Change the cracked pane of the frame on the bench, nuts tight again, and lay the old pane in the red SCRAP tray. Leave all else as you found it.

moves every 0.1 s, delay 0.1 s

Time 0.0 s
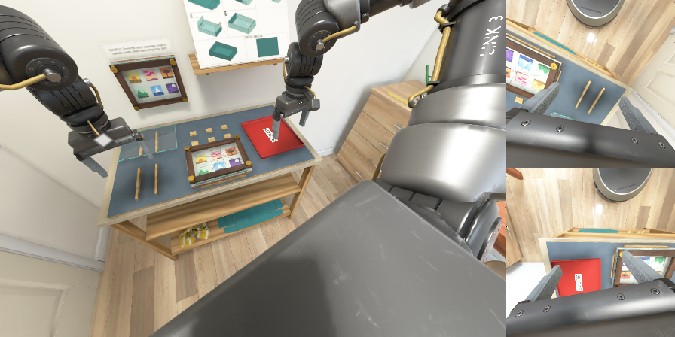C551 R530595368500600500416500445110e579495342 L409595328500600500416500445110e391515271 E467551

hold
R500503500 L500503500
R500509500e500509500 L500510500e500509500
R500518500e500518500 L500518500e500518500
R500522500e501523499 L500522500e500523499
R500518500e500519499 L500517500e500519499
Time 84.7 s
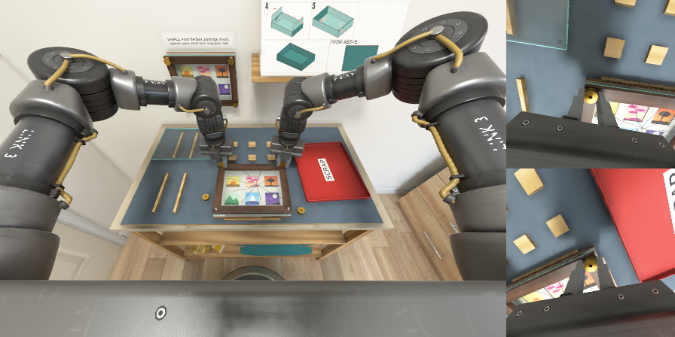C553 R528633356500600500600500499022e572529329 L467634355500600500599500513022e417541330 E500553

R500500500500436500500e502501500 L500499500500436500500e501498500
R500500500500436500500e500500500 L500499500500436500500e501498500
R500500500500436500500e504504501 L500499500500436500500e500498499
R500500500500436500500 L500499500500436500500e502497500
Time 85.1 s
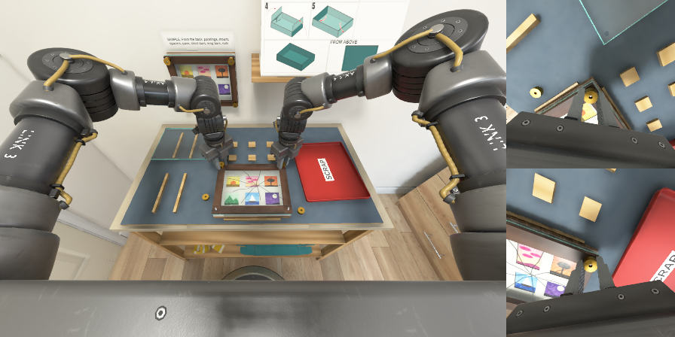C553 R528634356500600500568500574022e573530329 L467634355500600500556500583022e417541330 E500553

R500500500500436500500e501500500 L500499500500436500500
R500500500500436500500 L500499500500436500500e502498500
R500500500500436500500e502502500 L500499500500436500500
R500500500500436500500 L500499500500437500500e503497500
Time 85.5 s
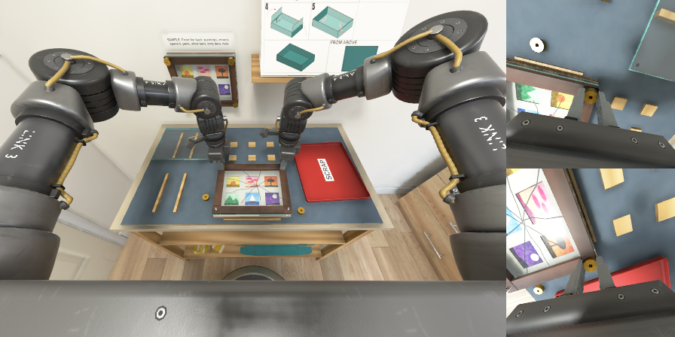C553 R528634356500600500501500600022e573530329 L467634356500600500486500599022e417541330 E500553

R500500500500437500500 L500499500500436500500e501499500
R500500500500440500500 L500499500500440500500
R500500500500459500500 L500499500500459500500
L500499500500482500500
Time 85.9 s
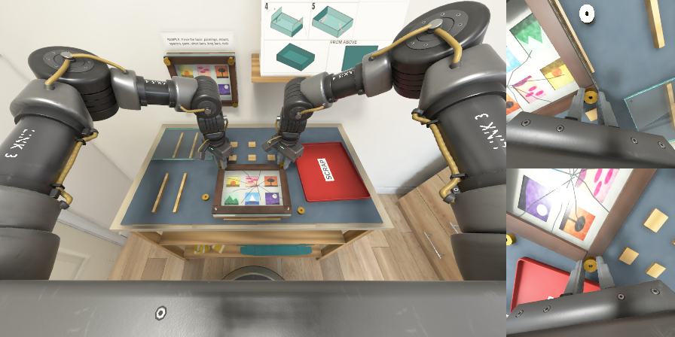C553 R528633356500600500422500562022e570526328 L467634356500600500414500550022e417542330 E500553

hold
hold
R500500500500500500500
hold
hold
L500498499
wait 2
R500500500500500500510 L500498499500500500510
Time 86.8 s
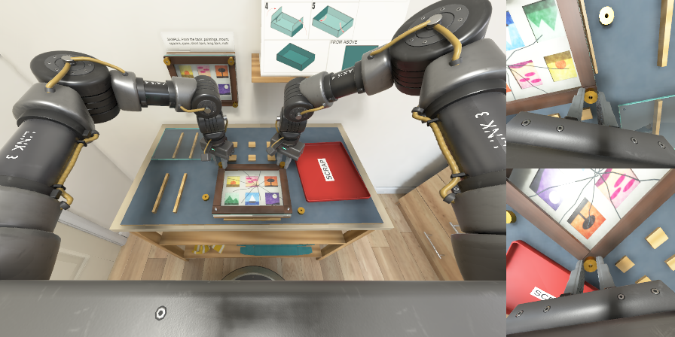C553 R528633356500600500417500556022e570526328 L467634355500600500410500543022e417542330 E500553

hold
hold
hold
R500500499500504500500 L500501500500504500500
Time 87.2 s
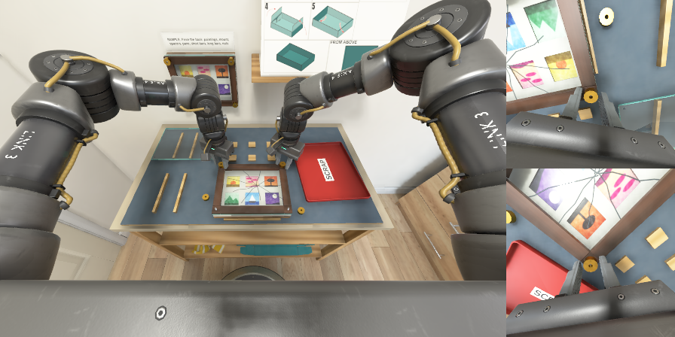C553 R528633356500600500417500556032e570526328 L467633355500600500410500543032e417542330 E500553

R500500499500523500500 L500501500500523500500
R500499500500545500500 L500500500500545500500e503490499
R500500500500560500500 L500499500500560500500
R501500500500563500500 L500499500500563501500
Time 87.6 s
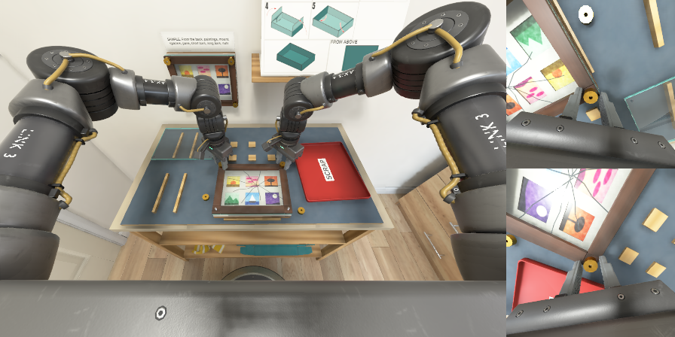C553 R528633356500600500443500582032e571527328 L467633355500600500432500573032e417540330 E500553

R500500500500564500500 L500500500500564500500e506485499
R500500500500564500500 L500500500500564500500
R500500500500563500500 L500500500500563500500
R500500500500563500500 L500500500500563500500
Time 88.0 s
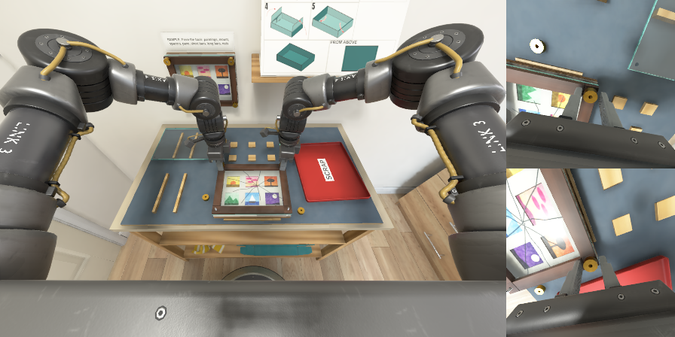C553 R528634356500600500523500597032e575533329 L467633356500600500509500600032e420535329 E500553

R500500500500564500500 L500500500500564500500e507486498
R500500500500564500500 L500499500500564500500
R500500499500563500500 L500499499500564500500e503494499
R500500499500564500500e501502500 L500499500500564500500
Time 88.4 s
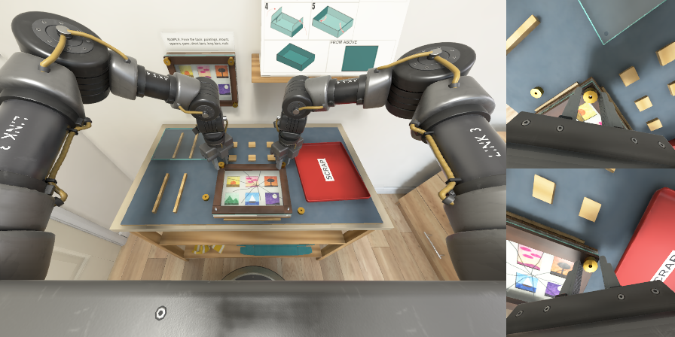C553 R528634356499600500592500539032e578541330 L467633355500600500586500551032e423530328 E500553

R500500500500564500500 L500500500500563500500e498501500
R500499500500563499500e498498500 L500500500500563500500e497501500
R500500500500564500500e500501500 L499500499500564500500
R500500500500563500500e498497500 L500500500500564500500e499500500
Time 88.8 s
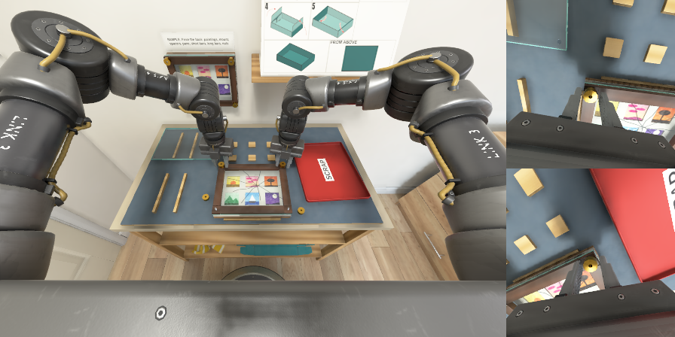C553 R528633356500600500591500458032e578540330 L467633355500600500596500471032e423530328 E500553

R500500500500564500500e499499500 L500499500500564500500
R500499499500564500500e499502500 L500500500500563500500e498503501
R500500500500564500500e500500500 L500500500500564500500
R500500500500564500500e500500500 L500500500500563500500e497501500
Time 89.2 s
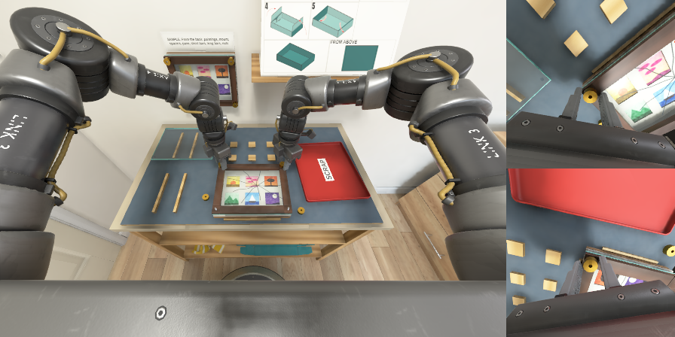C553 R528633356500600500539500408032e578540330 L467633355500600500552500415032e423529328 E500553

R500500500500564500500e498498500 L500500500500564500500e500500500
R500499499500563500500 L499500500500563500500e498505501
R500499500500563500500e500499500 L500500500500564500500
R500500500500564500500e501501500 L500500500500564500500
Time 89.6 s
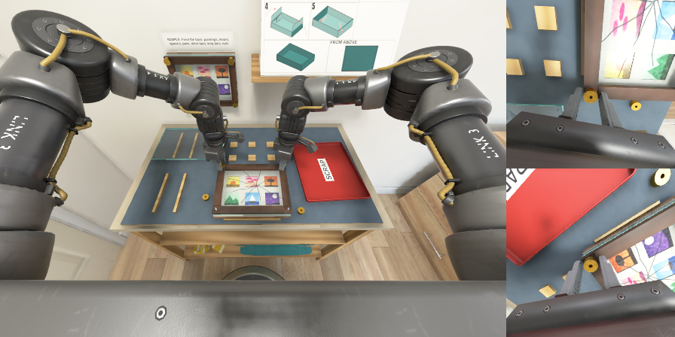C553 R528633356501600500458500409032e578540330 L467633356500600500471500404032e423530329 E500553

R500500500500564500500e498498500 L500500500500564500500
R500500499500560501500e500501500 L500500500499560500500
R500500500500541501500 L500499500500541500500
R500500500
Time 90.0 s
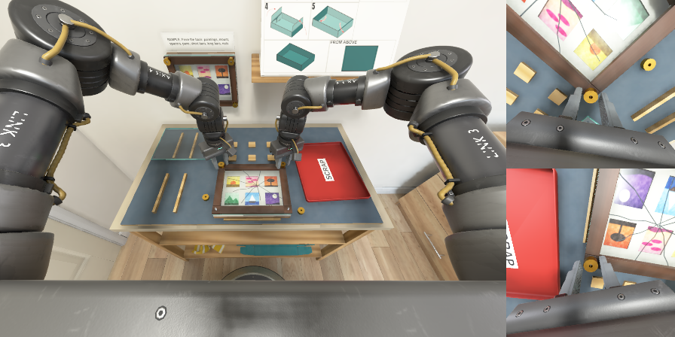C553 R528634356500600500404500472032e578541330 L467633356500600500409500459032e426525328 E500553

L500500500500504500500
R500499500500500500468 L500500500500500500468
hold
hold
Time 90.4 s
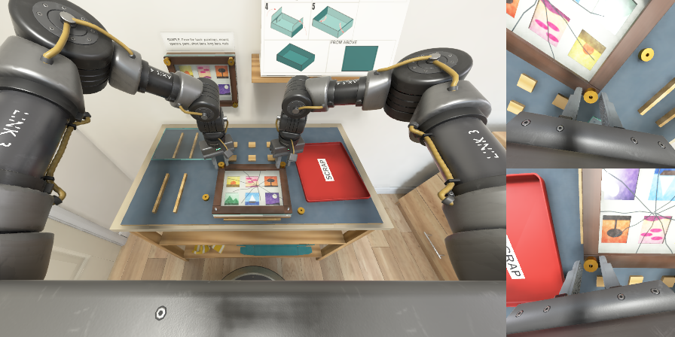C553 R528634356500600500403500476025e578541330 L467634356500600500408500462032e427525328 E500553

R500500500
hold
hold
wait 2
R500500500500477500500 L500499500500477500500
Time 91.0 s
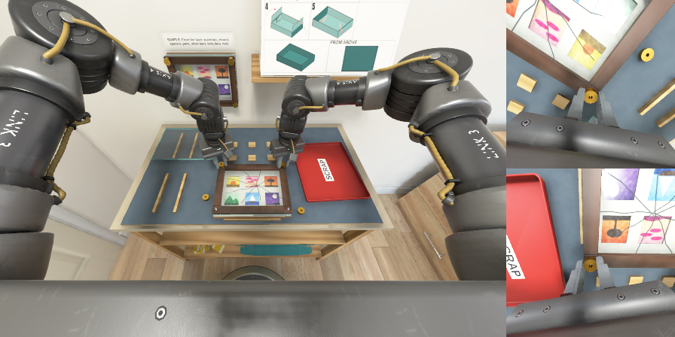C553 R528634356500600500403500475022e578541330 L467634356500600500408500462022e427525328 E500553

R500500500500453500500 L500499500500453500500
R500500500500438499500e493485499 L500499500500438500500
R500500500500436500500 L500499500500436500500
R500500500500437500500 L500499500500437500500
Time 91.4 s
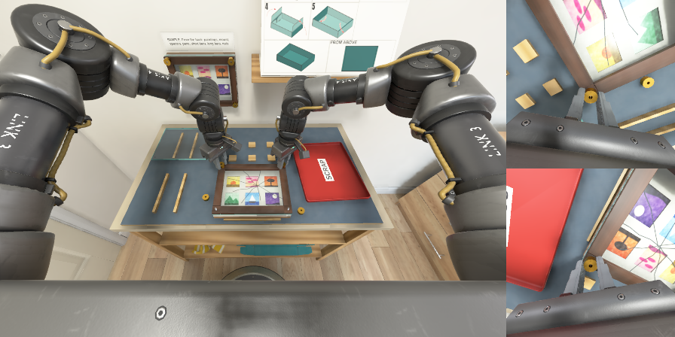C553 R528634356500600500433500426022e577538330 L467634356500600500444500417022e424528328 E500553

R500500500500437500500e492485498 L500499500500437500500
R500500500500436500500 L500499500500436500500
R500500500501436500500 L501499500500436500500
R500500500500436500500 L501499500500436500500
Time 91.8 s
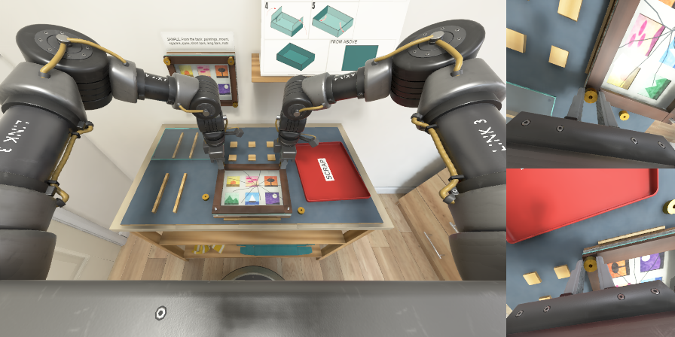C553 R528633356500600500520500402022e574531329 L467633356500600500534500406022e420535329 E500553

R500500500500436500500e496493499 L501499500500436500500
R500500500501437500500e500499500 L500499500500437500500
R500500500500437500500 L500499500500437500500
R500500500500436500500e501500500 L500499500500436500500e498503500
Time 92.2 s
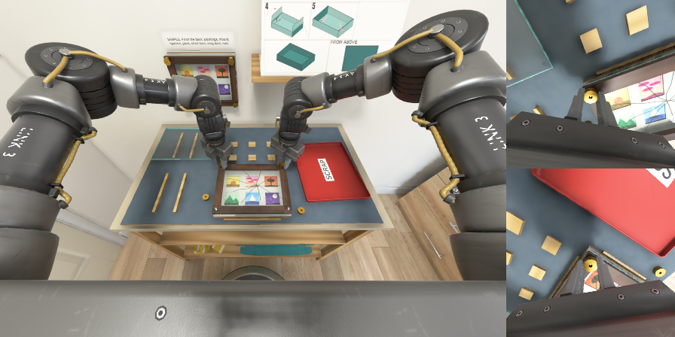C553 R528633356500600500586500449022e572530329 L467633355500600500593500462022e417540330 E500553

R500500500500436500500 L500499500500437500500
R500500500500436500500e504504500 L500499500500437500500e501498501
R500500500500436500500 L500499500500436500500e501499500
R500500500500436501500e504503500 L500499500500436500500e502494500
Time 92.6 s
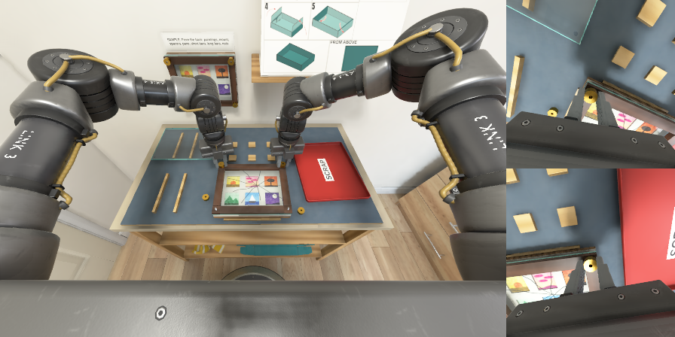C553 R528633356500600500595500530022e573530329 L467633355500600500590500543022e417541330 E500553

R500500500500436500500 L500499500500436500500e502498500
R500500500500437500500e502502500 L500500500500436500500e501500500
R500500500500436500500e501501500 L500500500500436500500e501500500
R500500500500436500500e504504501 L500500500500436500500e500500499
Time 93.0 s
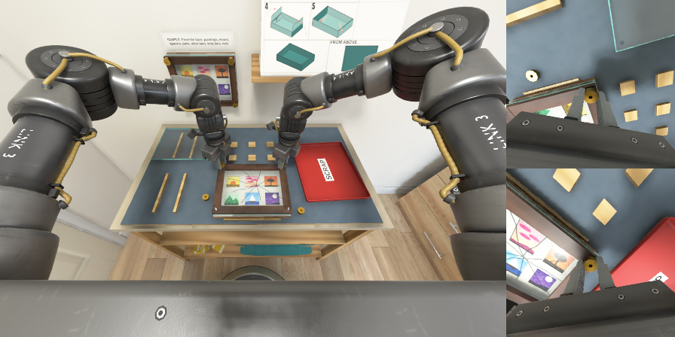C553 R528633356500600500541500591022e573529329 L467633356500600500528500596022e417540329 E500553

R500500500500436500500 L500499500500437500500e502497500
R500500499500437500500e500500500 L500500500500436500500
R500500499500437500500e501502500 L500500500500437500500e502499501
R500500500500437500500 L500500499500436500500e500500500
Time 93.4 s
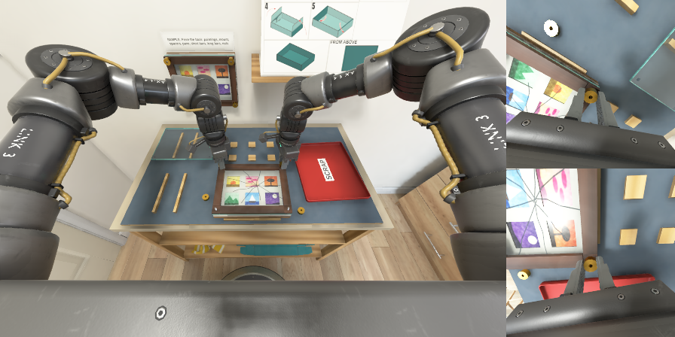C553 R528633356500600500470500595022e572529329 L467633356500600501456499590022e418540330 E500553

R500500500500440500500e497495499 L500499500500441500500e501498500
R501498500500459500500 L500498499500460500500
R500496500 L499496500500482500500e501492499
hold
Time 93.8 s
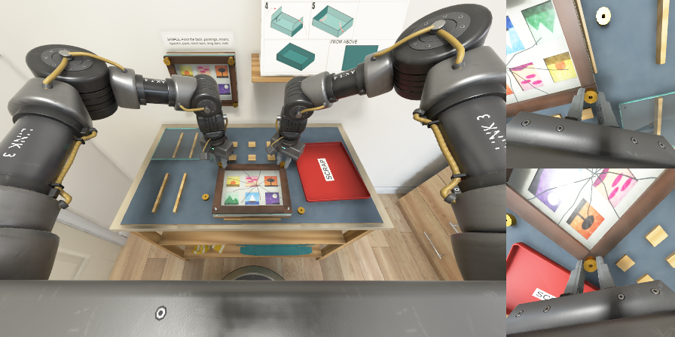C553 R528633356500600500417500556022e572528328 L467632355500600500410500543022e418539329 E500553

hold
hold
hold
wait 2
R500493499 L501493500
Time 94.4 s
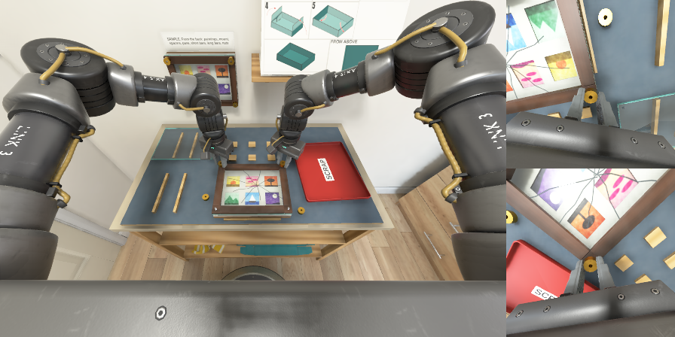C553 R528632356500600500417500556022e572527328 L467632356500600500410499543022e418538329 E500553

R500487500500502500500 L500487500500501500500
R501486503500512500500 L498486499500507500500
R504489509500525500500 L493490498500514500500
R508493522500538500500 L485493499500522500500
